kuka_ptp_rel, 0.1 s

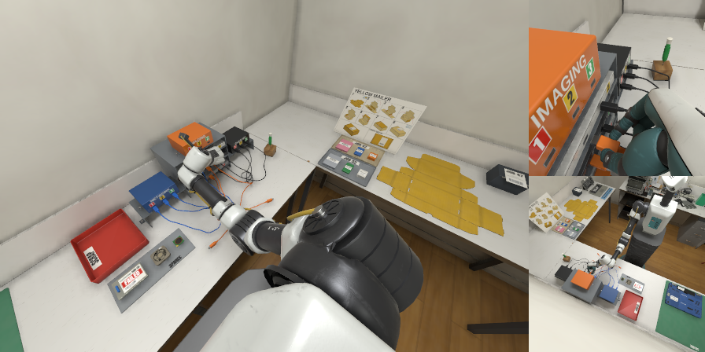R joints 31 3 69 -36 -69 106, 631 -363 185, 59 1 -81, -1 -100 -1, 5, tips 17 32 124, 16 59 126, 7 45 63, -10 43 56, -22 42 51. Torso joints 448. Base. Head -50 48. Camera 43 -64 748, 43 -51 -75, -77 -64 0

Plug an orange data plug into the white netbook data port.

PTP_REL {A1 0.86, A2 -0.14, A3 -1.12, A4 -0.27, A5 -0.51, A6 -1.26}
GRIP(0.0)
